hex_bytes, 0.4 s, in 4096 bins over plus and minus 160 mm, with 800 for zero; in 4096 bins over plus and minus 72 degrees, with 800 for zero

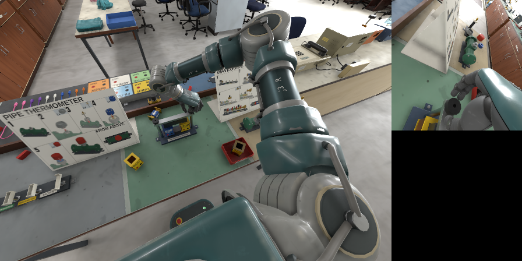R -24 483 428, 0 100 0, 98 0 20, 35, tips 15 22 124, 23 71 126, 6 72 125, -10 40 66, -21 39 60. Base. Head -24 57. Camera 652, 0 84 54, 100 0 0

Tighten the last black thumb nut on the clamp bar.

80E7FE7F580580B2EBA31800800800800800800800800800800800800800800800800800800800800
